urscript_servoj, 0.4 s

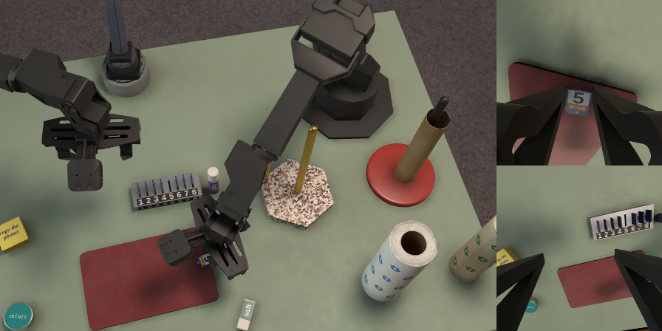R joints 64 36 44 1 100 63, 286 -4 184, -1 0 -100, -1 100 0, 66. L joints 36 22 98 8 50 -33, 422 175 36, 8 -20 -98, 91 42 -1, 23. Camera 777 196 1149, -44 5 -90, 4 100 3
servoj([1.1144, 0.6241, 0.7740, 0.0108, 1.7490, 1.1013]) # right
rq_move(0) # right
servoj([0.6348, 0.3857, 1.7049, 0.1463, 0.8709, -0.5823]) # left
rq_move(167) # left

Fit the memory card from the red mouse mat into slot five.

servoj([0.7471, 0.4633, 1.5609, 0.0738, 0.9034, -0.2671]) # left
rq_move(184) # left
